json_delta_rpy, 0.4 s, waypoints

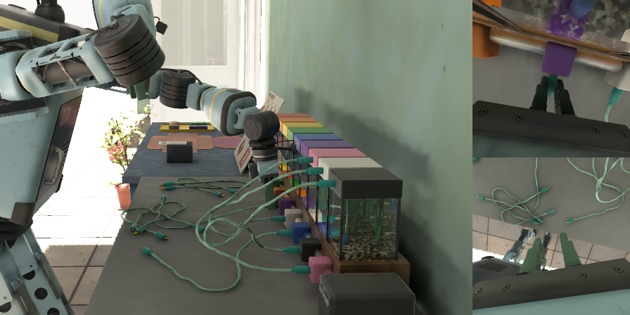R 282 -138 1174, 19 10 -98, 44 -90 -1, 30. L 605 1 876, 13 1 -99, 0 -100 -1, 12. Base. Camera 419 -1527 1294, 6 98 -19, 100 -6 1

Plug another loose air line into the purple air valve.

{"right": {"position": {"x": 1.0, "y": -0.2, "z": -0.3}}, "left": {"position": {"x": 19.4, "y": -0.1, "z": -3.1}, "rotation": {"roll": -0.4, "pitch": -3.4, "yaw": 0.1}, "grip": 0.00}, "base": {"forward": -0.2, "left": 0.0, "turn_left": 0.0}}
